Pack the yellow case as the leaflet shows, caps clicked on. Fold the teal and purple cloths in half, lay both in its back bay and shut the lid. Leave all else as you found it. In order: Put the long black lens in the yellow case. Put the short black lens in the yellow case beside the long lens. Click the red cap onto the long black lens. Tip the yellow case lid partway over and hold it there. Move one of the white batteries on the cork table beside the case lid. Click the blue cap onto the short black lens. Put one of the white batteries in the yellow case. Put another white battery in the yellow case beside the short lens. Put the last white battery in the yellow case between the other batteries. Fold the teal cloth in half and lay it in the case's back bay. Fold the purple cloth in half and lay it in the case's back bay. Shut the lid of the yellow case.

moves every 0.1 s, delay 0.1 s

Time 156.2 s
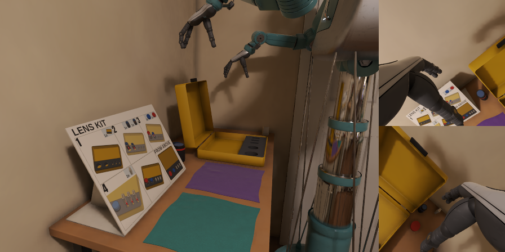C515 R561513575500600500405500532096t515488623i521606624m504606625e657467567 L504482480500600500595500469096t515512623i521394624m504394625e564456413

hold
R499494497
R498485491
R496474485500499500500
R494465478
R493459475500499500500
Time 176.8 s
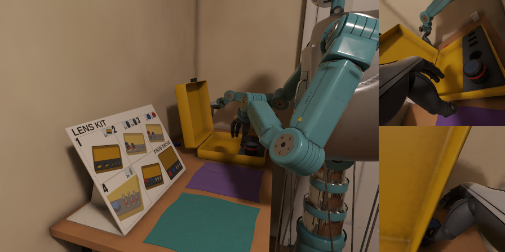C515 R518582595463592487426479564060t515510625i521585625m504584625e618543553 L548574478495598519515519403066t515493624i521413625m504413625e559551377

R501519499
R500518500
R500517500
R500515500
R500509500
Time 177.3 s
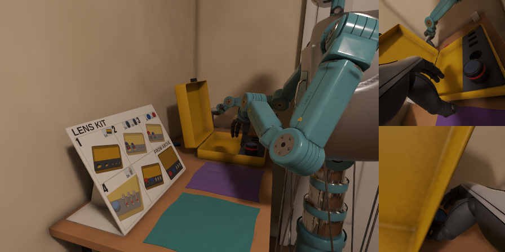C515 R518591595463592487426479563060t515510625i521585625m504584625e617544552 L548575478495598519515519403066t515493624i521413625m504413625e559551377

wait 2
Rt500503500i500497500m500497500
Rt500508500i500492500m500491500
Rt500512500i500488500m500488500
Rt500501500i500499500m500499500
Rt500507499i500496499m500499499
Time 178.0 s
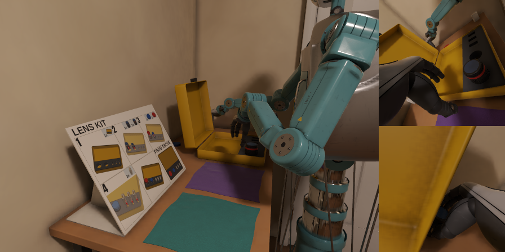C515 R518592595463592487426479563045t515516625i521577626m504576625e617544552 L548575478495598519515519403066t515493624i521413625m504413625e559551377

Rt501518496i500489498m500496498
Rt502530492i499480496m500489497
Ri499480496
Rt503528492i499479495m500489498
hold
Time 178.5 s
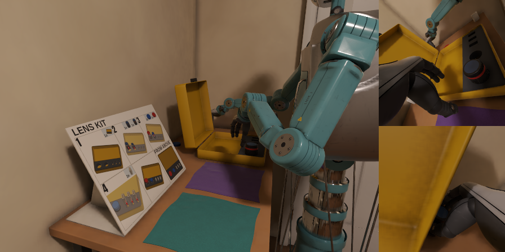C515 R518592595463592487426479563039t515520624i521575625m504574624e617544551 L548575478495598519515519403066t515493624i521413625m504413625e559551377

hold
Ri499481496m501491498
Rt502526493i499483496m501492498
R500499500i499482496m501491498
R501490500t502528492i500481495
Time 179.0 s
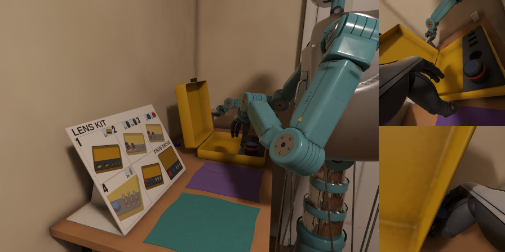C515 R518592595463592487426479563039t515520624i521574625m504574625e617544552 L548575478495598519515519403066t515493624i521413625m504413625e559551377

R501478502t503529491i500480495m500490497
R504468508500500500500
R511465511
R527474503
R543488491
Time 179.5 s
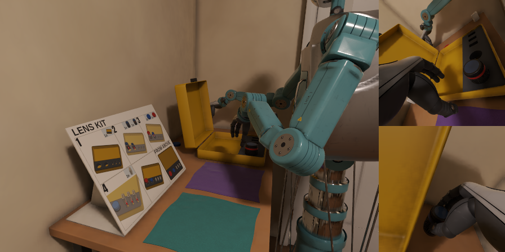C515 R522579598463592487426479564039t515520624i522574625m504574625e620542555 L547575478495598519515519403066t515493624i521413625m504413625e559551377

R551496483
R552498481e555506490
R551499479500499500500
R548498475500497499500
R539493467500492498500
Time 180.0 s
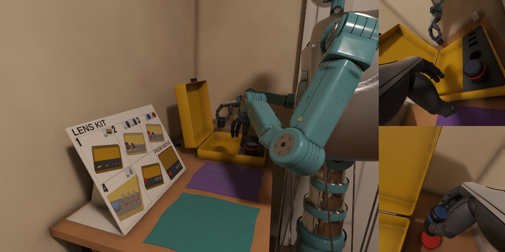C515 R548577588463592487425479563039t515520624i522574625m504574625e648545552 L547575478495598519515519403066t515493624i521413625m504413625e559551377

R528487459500488498500
R516485454500484497500
R507485451500482496500
R503490450501481496500
R502496450501481497500
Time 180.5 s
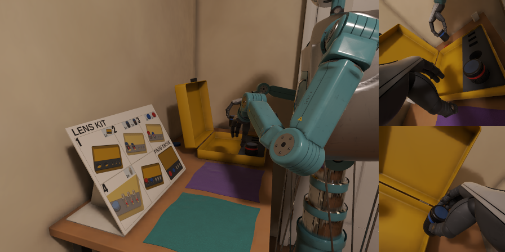C515 R559570565472594480411483542039t515520624i522574625m504574625e665539551 L548575478495598518515519403066t515493624i521413625m504413625e559551377

R502503450501481497500
R501507453501482497500
R501508462501485498500
R501506473501489498500
R500503486500494499500
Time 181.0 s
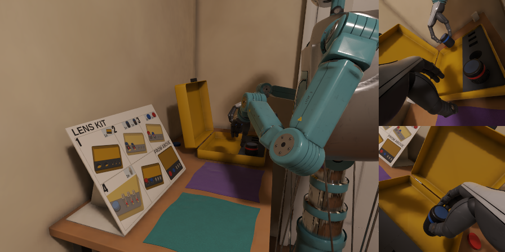C515 R560573540485596476401487510039t515520624i522574625m504574625e663538554 L548575478495598518515519403066t515493624i521413625m504413625e559551377

hold
R500499500
hold
hold
R500500500 B499508493
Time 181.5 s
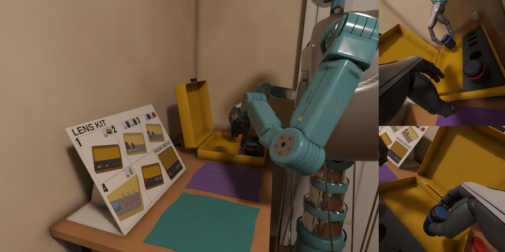C515 R560573539486596475401487509039t515520624i522574625m504574625e663537554 L548574478495598519515519403066t515493624i521413625m504413625e559551377

B497521481
B496536469
B496547461
B496554455
B496557452
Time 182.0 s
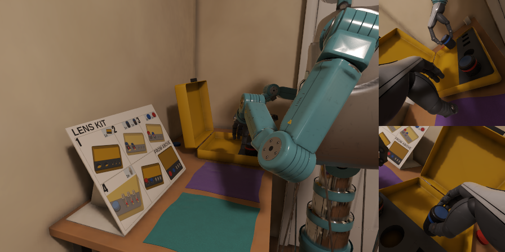C515 R566573528483596477403487519039t515520624i522574625m504574625e669538536 L547574469496598519505519402066t515493624i521413625m504413625e549551369

B496555453
B496547459
B496536468
B498523480
B499509492
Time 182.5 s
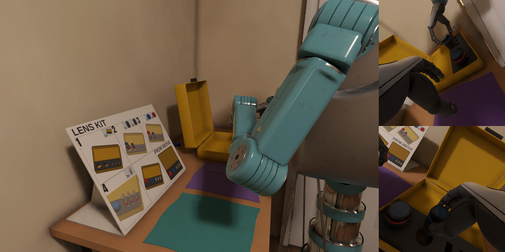C515 R571573511479596480407487534039t515520624i522574625m504574625e674538499 L543574456500598519489519402066t515493624i521413625m504413625e527551355

hold
hold
hold
hold
hold
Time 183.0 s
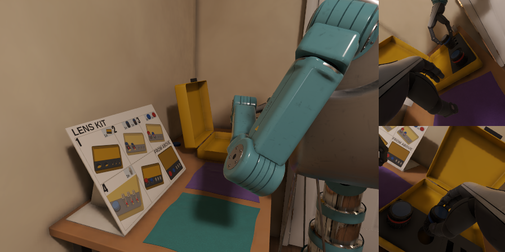C515 R572573511480596480407487534039t515520624i522574625m504574625e675538499 L543575456500598519489519402066t515493624i521413625m504413625e527551355

hold
R501506500
R501512500
R501515499
R501513500
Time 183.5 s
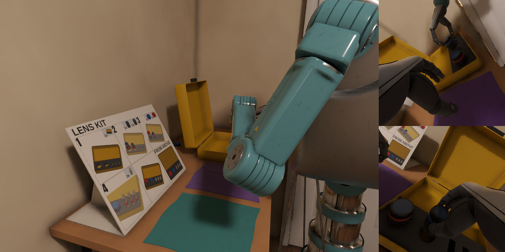C515 R572576511480596480407487534039t515520624i522574625m504574625e675538498 L543575456500598519489519402066t515493624i521413625m504413625e527551355

R500508500
hold
hold
hold
R501503500501501498500
R501507500502501497500
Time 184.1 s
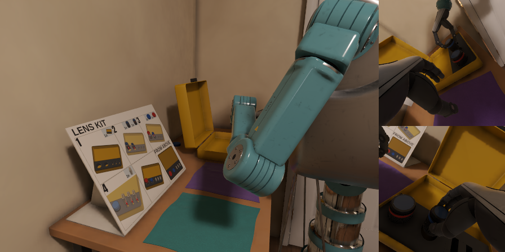C515 R572579511480596480407488534039t515520624i522574625m504574625e674539496 L543575456500598519489519402066t515493624i521413625m504413625e527551355

R500507500
R500506500501500499500
R499503499500500499500
R497501499
R499501500499500502500
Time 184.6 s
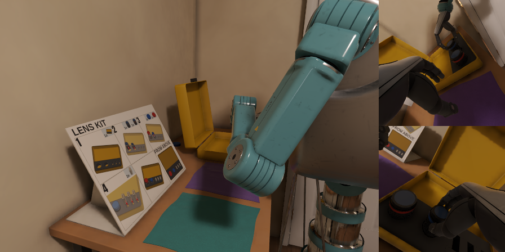C515 R572582511483597482407490535039t515520624i522574625m504574625e673540496 L543575456500598519489519402066t515493624i521413625m504413625e527551355

R502502501498500504500
R504503501498500505500
R503503501498500505500
R502502502498500505500
R503503502498500505500
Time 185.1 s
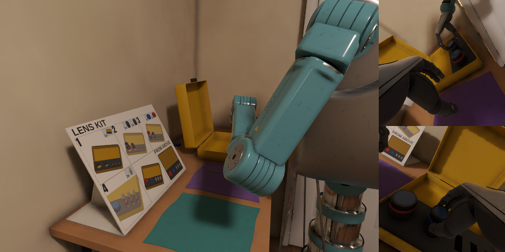C515 R572584511476595479408485535039t515520624i522574625m504574625e676539495 L543575456500598519489519402066t515493624i521413625m504413625e527551355

R503508501
R502513501499500501500
R500515500
R500514500
R500508500
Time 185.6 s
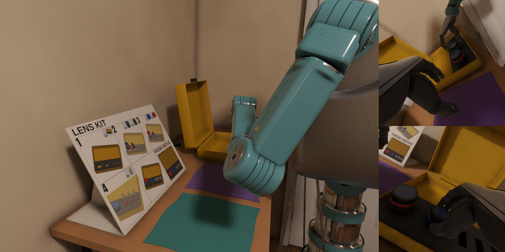C515 R573589512472593476408481536039t515520624i522574625m504574625e677539494 L543575456500598519489519402066t515493624i521413625m504413625e527551355

hold
R500500500
hold
Rt502522495i498485497m501492498
Rt501507499i499495499m500497499
Rt500499500i501500500m500501500
Rt500499500i501501500
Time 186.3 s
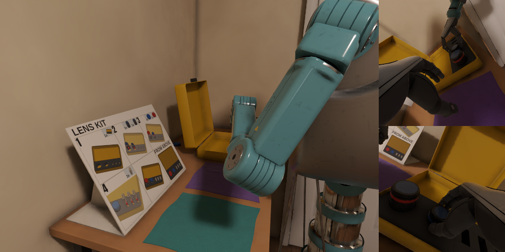C515 R573591512472593477408481536040t515519624i521575625m504574625e677539494 L543575456500598519489519402066t515493624i521413625m504413625e527551355

Rt500499500i500502500m500502500
Rt500498500i500502500m500502500
Rt500493500i500505500m500506500
Rt499491500i500507500m500507500
Rt499491500i499505500m500504500
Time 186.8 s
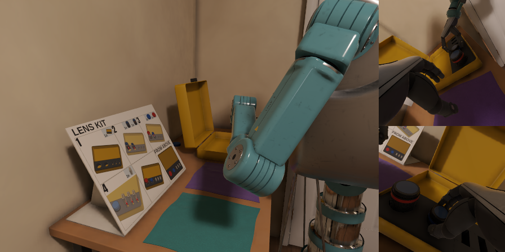C515 R573591512472593477408481536049t516515624i522580625m504580625e677539494 L543575456500598519489519402066t515493624i521413625m504413625e527551355

Ri499501500
R500500500t499495500
R500490500
R499479501t499494500i500502500m500503500
R495474509501502499500t500493500i500508500m500508500
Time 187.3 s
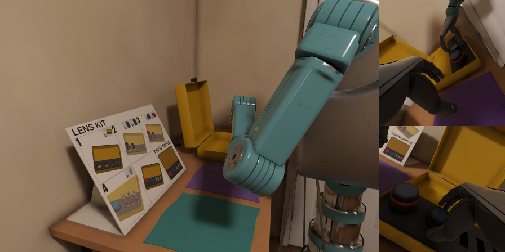C515 R573587512472593476408482536059t515508624i521583625m504582625e677539494 L543575456500598519489519402066t515493624i521413625m504413625e527551355

R489477520502506497500t500496500
R482490532503510495500
R476504541504513493500
R474511544504515493500
R475511543505514493500
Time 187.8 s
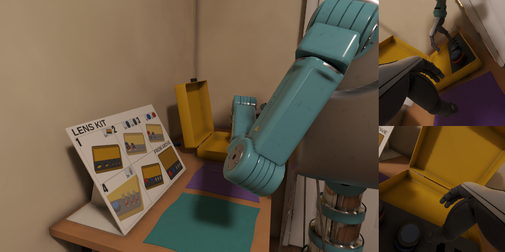C515 R565582527477596485414487549072t515503624i521590625m504590625e667542499 L543575456500598519489519402066t515493624i521413625m504413625e527551355

R480509534504511494500
R485506524503508496500
R492503512502505498500
hold
R500500500
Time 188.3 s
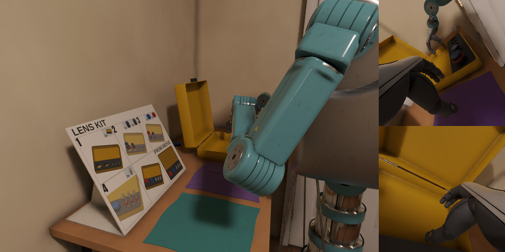C515 R557586541483598493422491562072t515503624i521590625m504590625e651547502 L543574456500598519489519402066t515493624i521413625m504413625e527551355

hold
B500499501
B498493504
B495483510
R502501501 B493471518
B490459524
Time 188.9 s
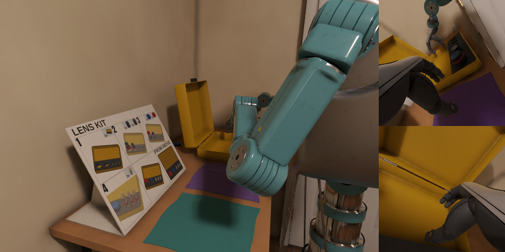C515 R558586542483598493421491561072t515503624i521590625m504590625e652547504 L545575457500598519491519402066t515493624i521413625m504413625e531551356

B488451529
B487445533
B486441535
B486440536
B486442535
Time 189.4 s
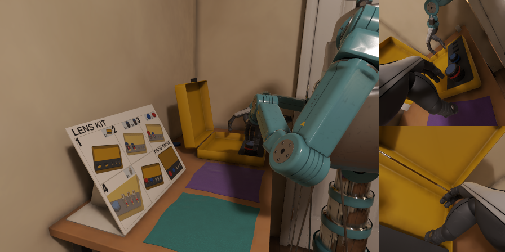C515 R564586557484598491414491550072t515503624i521590625m504590625e663547534 L562575470497598519504519402066t515493624i521413625m504413625e564551370

B487447532
B489454528
B491463523
B493473517
B496485510
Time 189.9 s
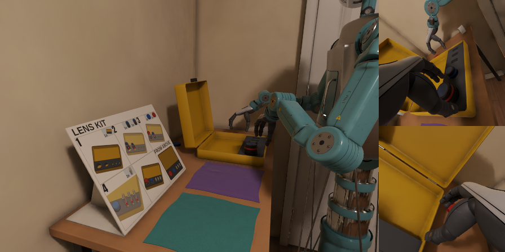C515 R567586568485598489409491541072t515503624i521590625m504590625e668547553 L575574482495598518514519403066t515493624i521413625m504413625e584551380

R499499499
hold
hold
hold
hold
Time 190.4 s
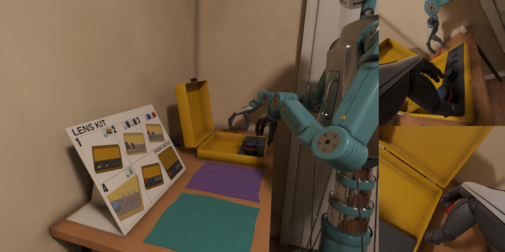C515 R567586570485598489408491539072t515503624i521590625m504590625e668547556 L576575484495598519515519403066t515493624i521413625m504413625e587551382

hold
hold
R492502508501503498500
R483505517502506497500
R473509527503510495500
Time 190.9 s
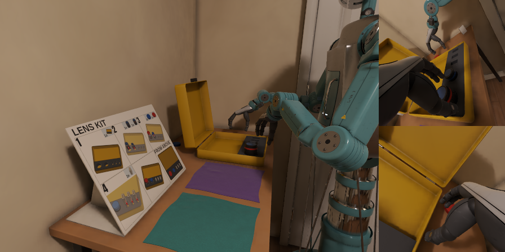C515 R566586571486598490409491540072t515503624i521590625m504590625e666547556 L576574484495598519515519403066t515493624i521413625m504413625e587551382

R467511534504513493500
R464511537504514493500
R465511536504513493500
R472509529504511495500
R480506521503508496500
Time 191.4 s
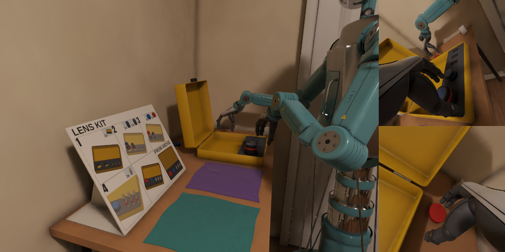C515 R550592589497600497419499559072t515503624i521590625m504590625e641544555 L576575484495598518515519403066t515493624i521413625m504413625e587551382

R490503511502504498500
hold
hold
R500500500
R500502500
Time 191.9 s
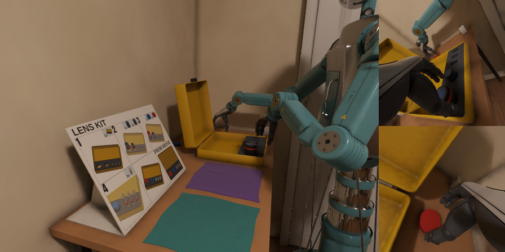C515 R545593594500600500424500564072t515503624i521590625m504590625e632540554 L576574484495598519515519403066t515493624i521413625m504413625e587551382

R500509500
R501516499
R501519499
R500518500
R500511500
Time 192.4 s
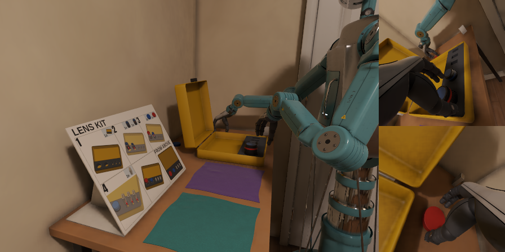C515 R545600594500600500424500564072t515503624i521590625m504590625e630541552 L576575484495598518515519403066t515493624i521413625m504413625e587551382

R500503500
hold
R500501500500501500500t500504500i500498500m501497500
Rt500509500i500492500m500491500
R500500500500500500500t500513500i500488500m500488500
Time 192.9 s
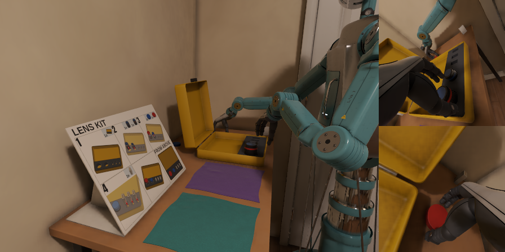C515 R545602594500600500424500565069t515505624i521589625m504589625e630541552 L576575484495598519515519403066t515493624i521413625m504413625e587551382

Rt500501500i500498500m500496500
Rt501512499i500494500m500498500
Rt502523497i500487499m500495499
Rt502531493i499481497m500490498
Rt502527494i499481497
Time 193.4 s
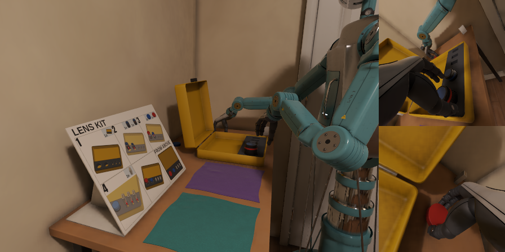C515 R545602594500600500424500565051t516516624i521582626m504582625e630541552 L576575484495598519515519403066t515493624i521413625m504413625e587551382

Rt502528493i499478496m501487497
Rt501527494i499479496m501487498
Rt501525495i499481497m501488498
R500499500t501526494 L499500499500499500500
R501490499t501529493i499480497 L494499492500496500500
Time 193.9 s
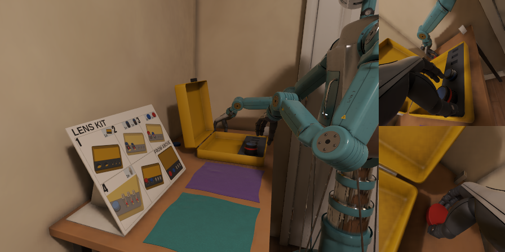C515 R545602594500600500424500565050t515516624i521581625m504581625e630541552 L576575484495598519516519403066t515493624i521413625m504413625e587551382

R503479497500499500500m501488498 L487498482499492499500
R509472488500497500500i499479496 L480496472498487498500
R516469477500495500500 L475495465498483498500
R523469468500493500500 L472495461498482498500
R527470464500491500500 L471495460498481497500
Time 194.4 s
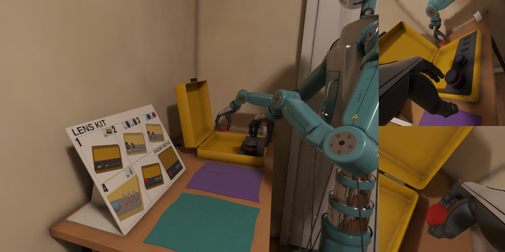C515 R550589587499600501421499561050t515516624i521580625m504581625e638544554 L566573471494599515537516408066t515493624i521413625m504413625e589549374

R528471461499491499500 L471495461498481497500
R527472459499490499500 L471495461498481498500
R524475456499489499500 L471496461498481498500
R520479453500487500500 L472495461498481498500
R516484449499485500500e512502500 L471495461497481498500
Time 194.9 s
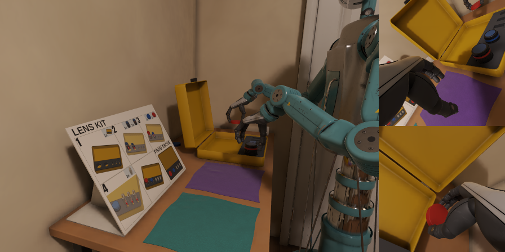C515 R563574565499600501411499545050t515516624i521580625m504581625e654548555 L551570449494599510567511426066t515493624i521413625m504413625e592544360

R512488447499484499500e506502498 L471495461497482498500
R507493446500484499500e499504494 L471495461498482498500
R502497444500483499500 L472495461498481498500
R500500444499482500500 L471496461498481497500
R498501444499482500500 L471495461498481497500
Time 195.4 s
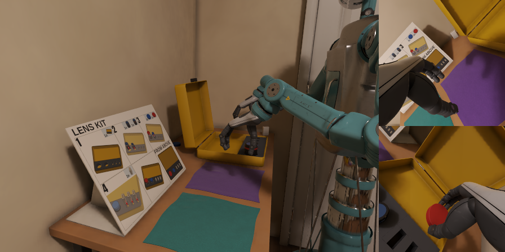C515 R568570533500600501401499513050t515516624i521580625m504581625e655550551 L534567426497600504590505457066t515493624i521413625m504413625e592536351

R498502444499482500500 L471495461497481498500
R498502444499482500500 L472495463497482498500
R498503444500482500500 L478496470498486499500
R497503445500482500500 L485497479499490499500
R498506451499484500500 L492499489
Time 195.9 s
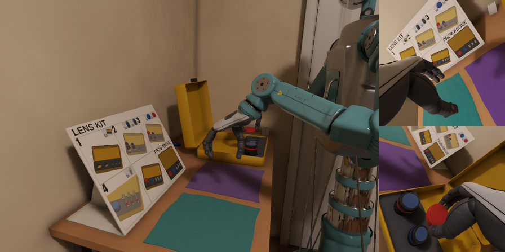C515 R566571506500600501401500483050t515516624i521580625m504581625e649553544 L522565409500600500598500482066t515493624i521413625m504413625e590533349

R498509460499487500500 L497499496499498500500
R499514475500492500500 L500500500
R500516489500496500500
R501512497
hold
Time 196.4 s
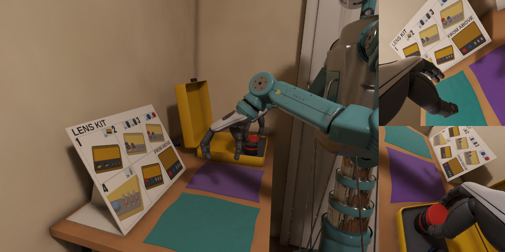C515 R566577491500600501406500466050t515516624i521580625m504581625e644555537 L520565408500600500599500486066t515493624i521413625m504413625e590533349

hold
hold
R499504501499500501500
R498508501
R498509501
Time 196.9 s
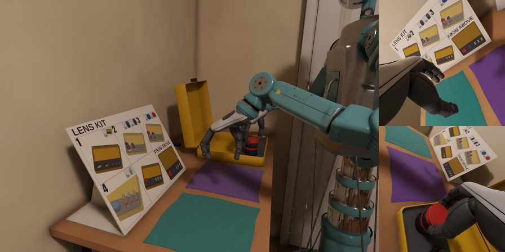C515 R565579491499600500406499466050t515516624i521580625m504581625e645555537 L520565408500600500599500486066t515493624i521413625m504413625e590533349

R499507500
R500506500
R500506500
R500506500
R500506500
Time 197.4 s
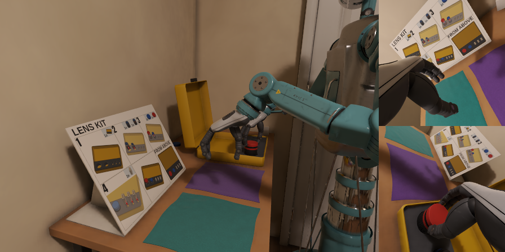C515 R565582491499600499406499466050t515516624i521580625m504581625e647555537 L520565408500600500599500486066t515493624i521413625m504413625e590533349

R500508500
R500510501
R501510501
R501510501500500499500t502531492i499481497
R501509501
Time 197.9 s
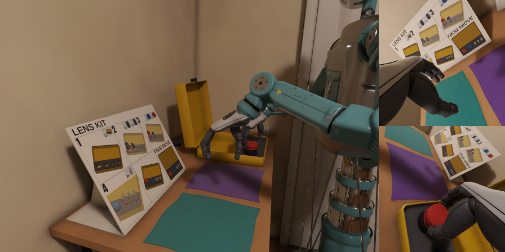C515 R565584491498600499406497466050t515514624i521579625m504580625e648556537 L520565408500600500599500486066t515493624i521413625m504413625e590533349

hold
hold
R500504501
R500500501
R500497501
R500495501
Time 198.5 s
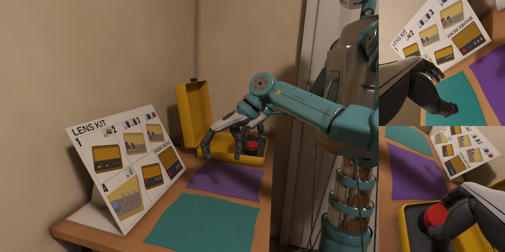C515 R565583491499600499406498466050t515515624i521579625m504580625e647556537 L520565408500600500599500486066t515493624i521413625m504413625e590533349

R500495500
R500496499
hold
hold
R500501500 L506503491500501500500t500498500i500503500m500503500
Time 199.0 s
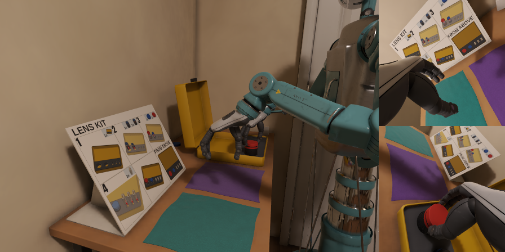C515 R565582491499600499406499466050t515515624i521580625m504580625e647555537 L520565408500600500599500486066t515493624i521413625m504413625e590533349

R500503500t502523496i500485498m500492498 L513506481500503500500t500492500i500509500m500508500
R501503500t501508499i500495499m500497499 L521509470500505500500t500489500i500512500m500512500
R500500500t500499500i500501500m500501500 L525510464501506500500t500489500i500512500m500512500
R500490500t500499500 L527511463501507500500t500491500i500505500m500505500
R499479500t500505500i500498500m501499500 L527511463500507500500t500497500i500504500m500504500
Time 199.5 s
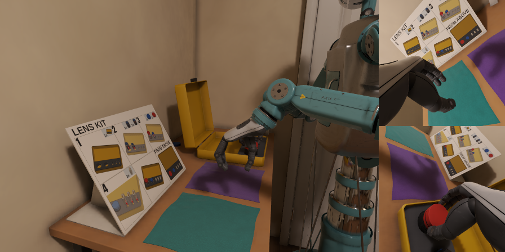C515 R565583491499600499406499466054t515513624i522581625m504581625e647555537 L529568394500600501598501478041t515482625i521426625m504426625e602524337

R494468504499501500500t501518498i499490499m501495499 L523510468499506499500t500497500
R487462510498502500500t502527495i499484498m500491499 L518507475499504499500t500497499i500504499
R479461516497503500500t500498500i500500501m500499500 L510504485t500499500i500501500
R473461519496503499500t499492502i500502501m500501501
R470461521495504499500t499488503i500505501m500499501
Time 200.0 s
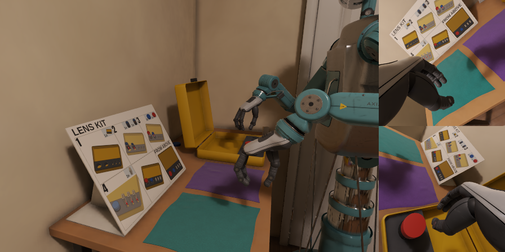C515 R558564496498600495405497470032t516527623i521572625m504576625e638552539 L538572381500600500595500470034t515478624i521430625m504428625e619517330

R469461522495504500500 L500501500500500500500i500499500
R469461522495504501500t500498500 L500501500
R469461522495504501500 Lt500499500
R470461522495504500500e472473509
R470461521495504500500e474467514
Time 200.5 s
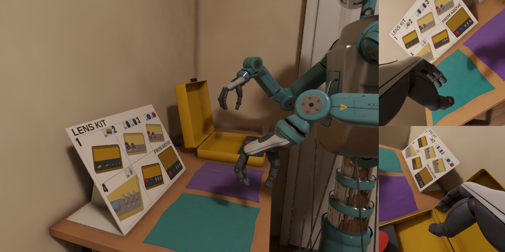C515 R540541509498599485403495478040t515519624i521575626m504574626e618538543 L538572381500600500595500470035t515478625i521429625m504428625e620517330

R470461522495505501500e475467512
R470462522495505501500
R469463522495504500500e477466506
R468463522495504501500e480460509
R467464524495505501500e482460506
